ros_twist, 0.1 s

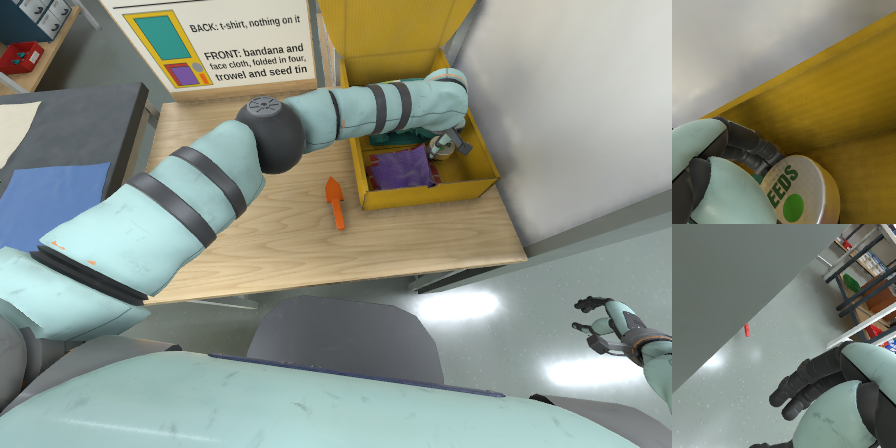R 231 -503 722, -1 0 -100, 88 -47 -1, 30, tips 13 18 105, 18 61 106, 3 61 106. L 582 -194 816, -1 0 -100, -77 64 0, 52, tips 13 -6 105, 18 -72 105, 4 -71 105. Base. Head 7 55. Camera 166 6 1270, 38 7 -92, 11 -99 -3

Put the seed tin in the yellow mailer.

right_twist: {linear: {x: 0.000, y: 0.000, z: 0.000}, angular: {x: 0.00, y: 0.00, z: 0.00}}
right_gripper: {position: 0.030}
right_thumb: {thumb_x: 0.000, thumb_y: 0.000, thumb_z: 0.000}
right_index: {index_x: 0.000, index_y: 0.000, index_z: 0.000}
right_middle: {middle_x: 0.000, middle_y: 0.000, middle_z: 0.000}
left_twist: {linear: {x: 0.002, y: -0.001, z: -0.039}, angular: {x: 0.00, y: 0.00, z: 0.00}}
left_gripper: {position: 0.037}
left_thumb: {thumb_x: 0.000, thumb_y: 0.000, thumb_z: 0.000}
left_index: {index_x: 0.000, index_y: 0.000, index_z: 0.000}
left_middle: {middle_x: 0.000, middle_y: 0.000, middle_z: 0.000}
cmd_vel: {linear: {x: 0.000, y: 0.000}, angular: {z: 0.00}}
head: {pan: 0.00, tilt: 0.00}
